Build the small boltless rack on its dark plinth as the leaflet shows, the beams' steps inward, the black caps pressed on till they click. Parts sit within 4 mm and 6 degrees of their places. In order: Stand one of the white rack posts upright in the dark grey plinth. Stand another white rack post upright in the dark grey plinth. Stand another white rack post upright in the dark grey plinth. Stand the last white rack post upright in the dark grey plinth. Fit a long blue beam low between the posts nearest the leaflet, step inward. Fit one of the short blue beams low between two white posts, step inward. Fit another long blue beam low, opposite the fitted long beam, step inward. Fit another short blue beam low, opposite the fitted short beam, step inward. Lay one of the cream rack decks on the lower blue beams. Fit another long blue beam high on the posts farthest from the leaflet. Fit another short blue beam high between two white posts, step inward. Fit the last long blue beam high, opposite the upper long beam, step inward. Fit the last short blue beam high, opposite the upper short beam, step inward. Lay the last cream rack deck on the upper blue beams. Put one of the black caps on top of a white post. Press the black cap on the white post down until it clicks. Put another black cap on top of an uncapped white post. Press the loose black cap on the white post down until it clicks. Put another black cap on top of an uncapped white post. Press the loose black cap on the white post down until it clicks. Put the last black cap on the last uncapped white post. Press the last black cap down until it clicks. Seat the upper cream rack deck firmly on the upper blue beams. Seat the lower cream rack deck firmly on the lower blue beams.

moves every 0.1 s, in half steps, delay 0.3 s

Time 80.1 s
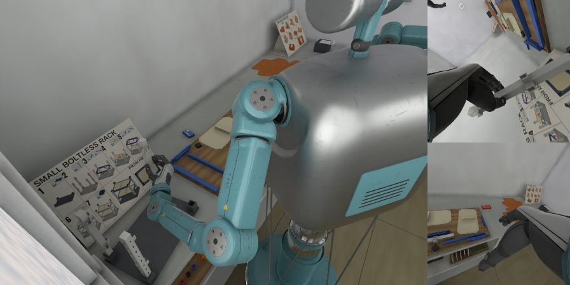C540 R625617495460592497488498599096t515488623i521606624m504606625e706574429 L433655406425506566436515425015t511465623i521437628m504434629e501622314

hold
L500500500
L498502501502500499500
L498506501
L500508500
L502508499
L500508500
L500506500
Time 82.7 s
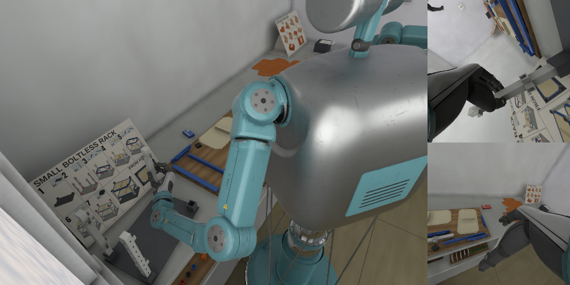C540 R625617495460592497488498599096t515488623i521606624m504606625e706574429 L433665406425506566436516425027t516474624i520432628m504432628e501628319

Lt492491501m500501499
Lt493492501i501502499
Lt497495500m500500499
hold
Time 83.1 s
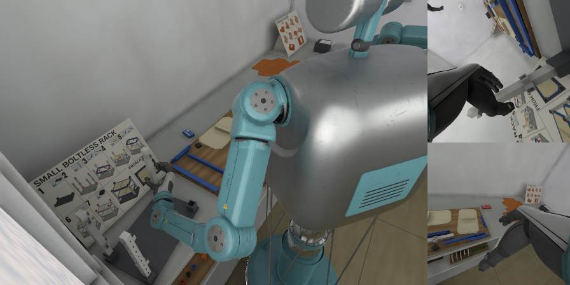C540 R625617495460592497488498599096t515488623i521606624m504606625e706574429 L433665406425506566436516425038t519481624i520428626m504429627e501628319

hold
hold
hold
hold
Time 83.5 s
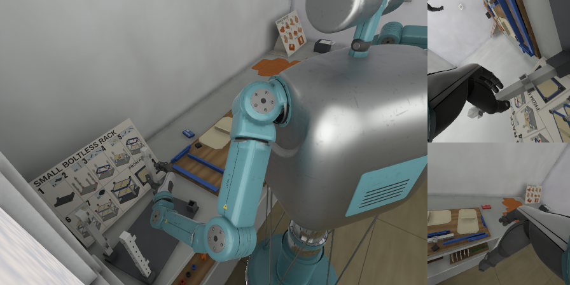C540 R625617495460592497488498599096t515488623i521606624m504606625e706574429 L433665406425506566436516425033t516477624i521429626m504429626e501628319

hold
hold
L519498489500502500500
L538496481499506496500
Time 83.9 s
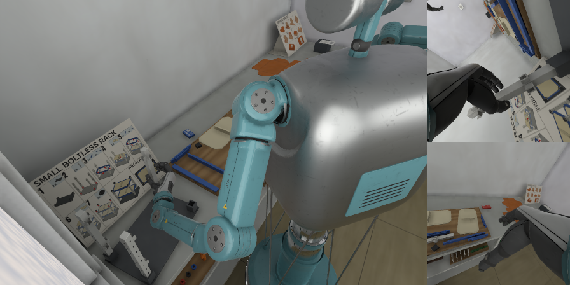C540 R625617495460592497488498599096t515488623i521606624m504606625e706574429 L433665406425506566436516425033t516477624i521429626m504429626e501628319

L540498491497514490500
L533500516497524485500
L530502535496530483500
L535504546493532483500
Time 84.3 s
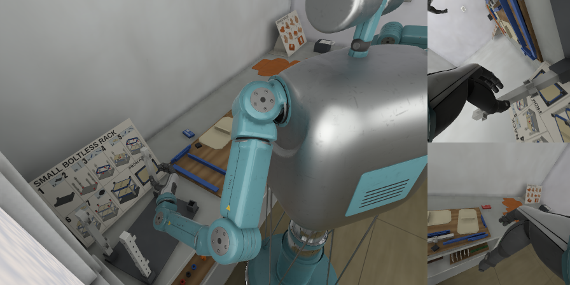C540 R625617495460592497488498599096t515488623i521606624m504606625e706574429 L439665404428509569433518428033t516477624i521429626m504429626e503625316

L544504555490534485500
L548506561489536488500
L551506569487536489500
L556508573487534492500
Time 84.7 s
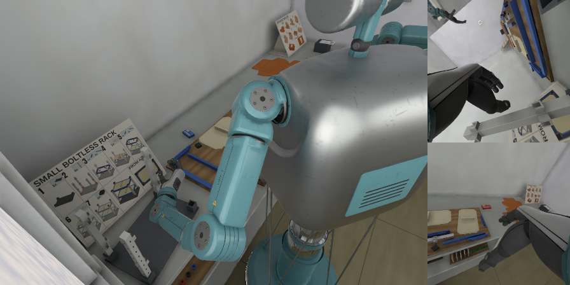C540 R625617495460592497488498599096t515488623i521606624m504606625e706574429 L447666414447520582421523443033t516477624i521429626m504429626e491620317

L562510574485534493500
L566510576485534496500
L569510576483534497500
L570512575483534500500
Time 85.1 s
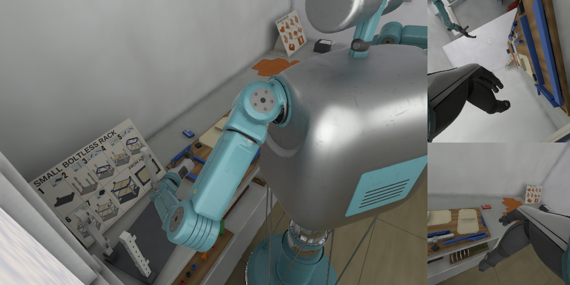C540 R625617495460592497488498599096t515488623i521606624m504606625e706574429 L460668429470531590411524463033t516477624i521429626m504429626e478618324

L572514571481534501500
L576514569482532503500
L578516565481532504500
L578516562480532507500
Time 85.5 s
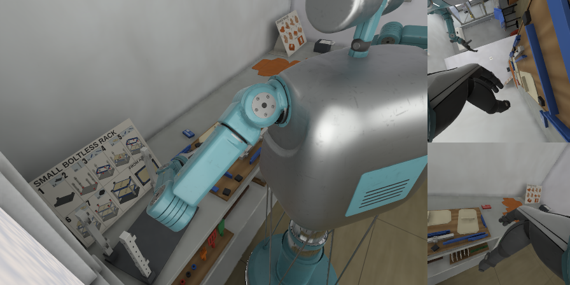C540 R625617495460592497488498599096t515488623i521606624m504606625e706574429 L475671445493542591404521482033t516477624i521429626m504429626e465617339

L575516557480532509500
L577518553478532511500
L577518551478530511500
L578518548478530511500
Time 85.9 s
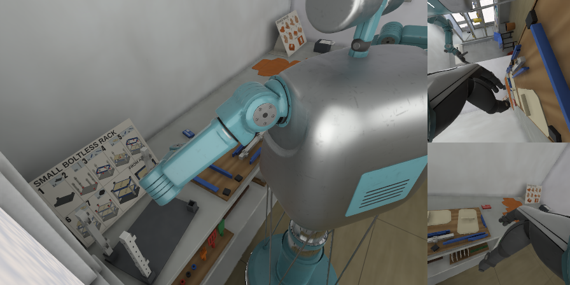C540 R625617495460592497488498599096t515488623i521606624m504606625e706574429 L492675458510554584401516502033t516477624i521429626m504429626e458617358

L574516543478528511500
L571516538478528513500
L567516536479528515500
L565514533477528516500
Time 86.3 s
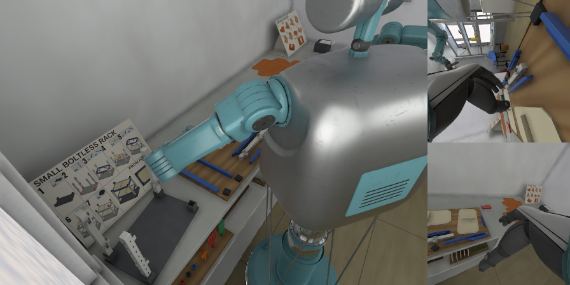C540 R625617495460592497488498599096t515488623i521606624m504606625e706574429 L509680467522567571403509521033t516477624i521429626m504429626e459619378

L560514529477526516500
L557514526478526518500
L553514523480526517500
L551512523480524517500
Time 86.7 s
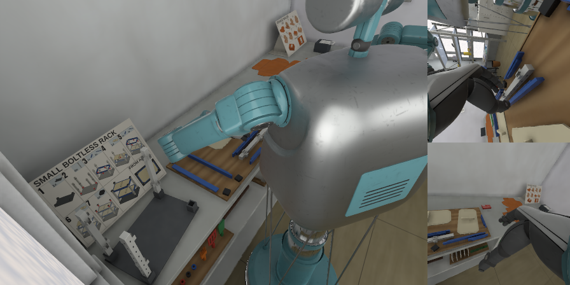C540 R625617495460592497488498599096t515488623i521606624m504606625e706574429 L522683473526580554408503539033t516477624i521429626m504429626e466620398

L545510522480520514500
L538508519482516513500
L530508515485512510500
L523504511491508509500
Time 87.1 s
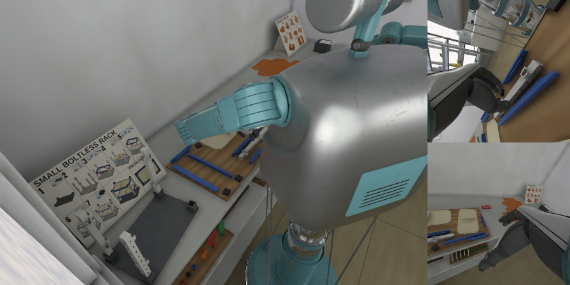C540 R625617495460592497488498599096t515488623i521606624m504606625e706574429 L533687478524590537416500554033t516477624i521429626m504429626e478619415

L513502508495504506500
L505502504
hold
hold
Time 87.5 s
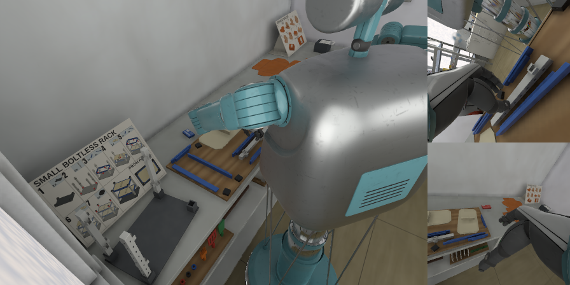C540 R625617495460592497488498599096t515488623i521606624m504606625e706574429 L537688480520594529420499560033t516477624i521429626m504429626e486617422

hold
L501516502499500498500t499496500i500505500m500505500
L501534502
L503542500497500500500t500499500i500502500m500501500
L501542502t501490497i499507498m500504498
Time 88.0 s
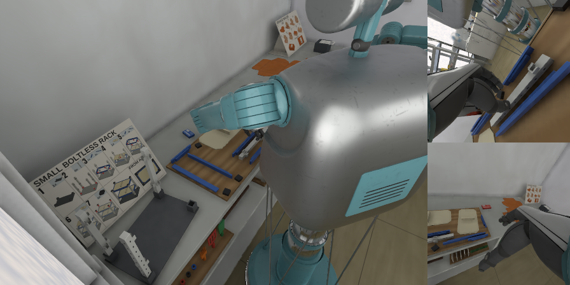C540 R625617495460592497488498599096t515488623i521606624m504606625e706574429 L537689480520594528420500560031t516476624i521430626m504429626e487618423

L501532502t500499500i500501500m500501500
L500524500t500494499i500505499m500504499
L500514500t501489497i500508498m500505499
L500508500t501484496i499510497m500506498
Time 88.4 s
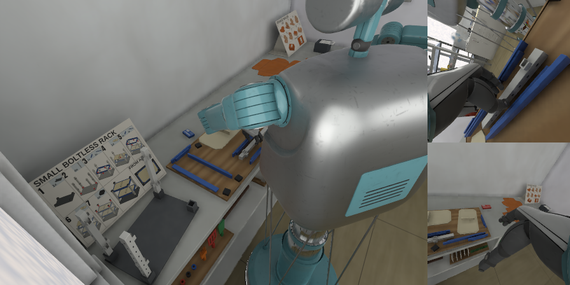C540 R625617495460592497488498599096t515488623i521606624m504606625e706574429 L538697480521594527420501560019t516469623i521436625m504434625e494620424

Lt501491497i499507498m500503499
Lt501495499i500505499
Lt501498500i500503500m500501500
Lt500499500i500502500
Lt500499500i500501500m501500500
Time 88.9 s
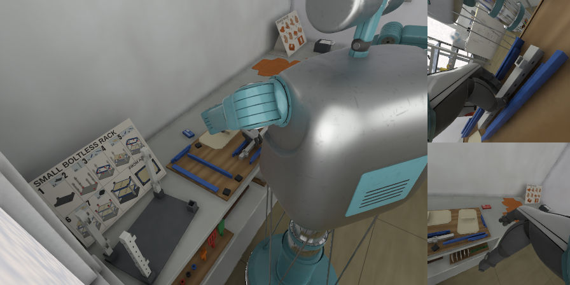C540 R625617495460592497488498599096t515488623i521606624m504606625e706574429 L538699480521594527420501560017t515469624i521437625m504437625e496621425

Lt500501500
Li500500499m500499500
Lt500494501i500504500m500505501
Li500506500
Lt499494500i500508500m500504500
Li500508500m500504499
Lt499494499i500508499m500504498
Li500507498m500505497
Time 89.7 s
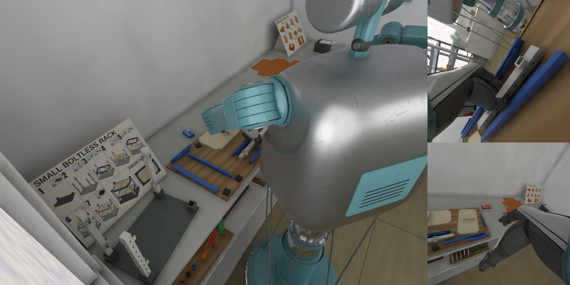C540 R625617495460592497488498599096t515488623i521606624m504606625e706574429 L538699480521594527420501560016t515470626i521439626m504438626e496621425

hold
hold
hold
hold
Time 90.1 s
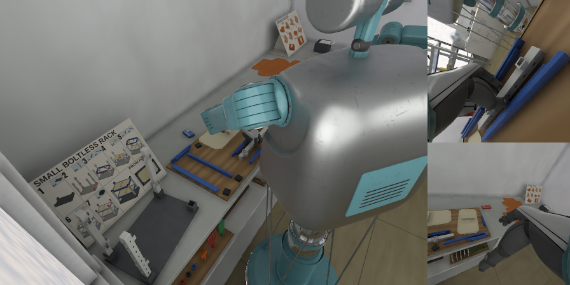C540 R625617495460592497488498599096t515488623i521606624m504606625e706574429 L538699480521594527420501560016t514471626i522441627m504440625e496621425

L500476500
L498452501498498501500
L494442502495492506500
L492444503491486511500
L486448508488478514500
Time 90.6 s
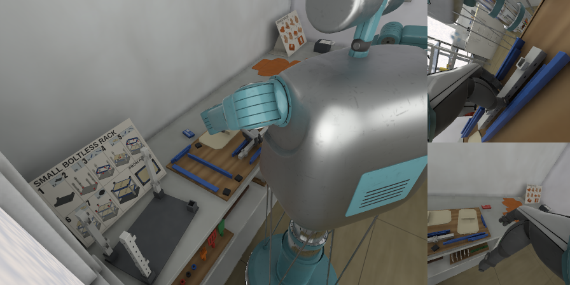C540 R625617496460592497488498599096t515488623i521606624m504606625e706574429 L538695480520594527419500559016t514472626i522441626m504440625e492619424

L478450513483474514500
L471448511482472515500
L469444505480470514500
L468440496481468511500
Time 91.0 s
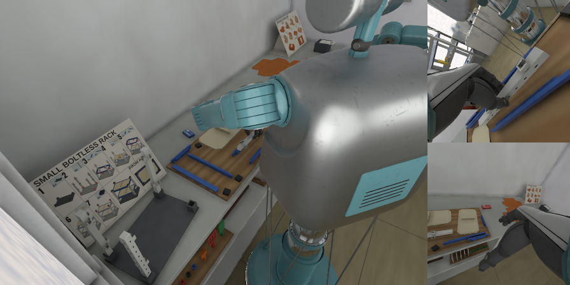C540 R625617495460592497488498599096t515488623i521606624m504606625e706574429 L535685481509597522413497549016t514472626i522441626m504440625e486613425

L466440490481466508500
L465438481483466507500
L462438473483466504500
L461444466483464500500
